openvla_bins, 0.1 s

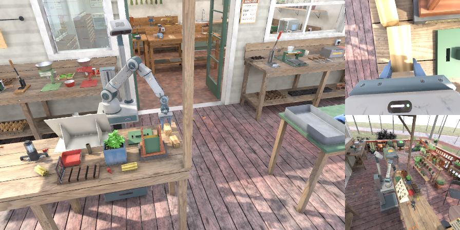R -49 94 1747, 8 96 26, -98 13 -17, 50. Base. Camera 1034, -3 -86 -51

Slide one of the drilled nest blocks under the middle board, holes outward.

110 130 121 129 129 128 91 128 128 128
